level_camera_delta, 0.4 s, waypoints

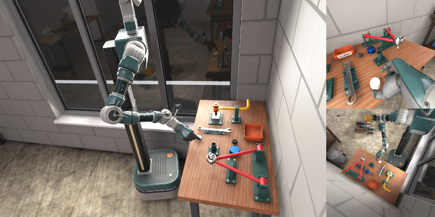R 61 960 1026, 60 75 28, 42 0 -91, 39, tips 15 10 124, 15 83 126, 7 44 74, -10 40 66, -21 39 59. Base. Camera 1010, -8 58 81, 99 14 0

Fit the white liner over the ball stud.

R503505501500500500499t500500500i500500500m500500500r500500500l500500500 B500500500
